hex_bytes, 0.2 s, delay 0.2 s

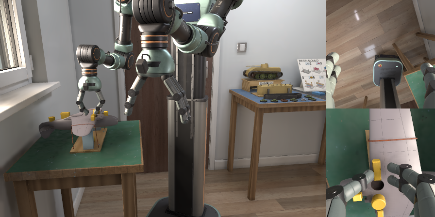R -303 274 976, -5 100 -1, -99 -5 -11, 20, tips 0 -19 145, 12 18 146, -12 18 147. L -19 161 553, 0 100 0, -93 0 38, 126, tips 0 75 145, 12 -74 147, -12 -74 147. Base. Camera 428, 0 26 96, 100 1 0

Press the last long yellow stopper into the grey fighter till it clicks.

7D47F989C8138067FFD59800800800800800800800800800800800800800800800000800800800800800800800800800800800800
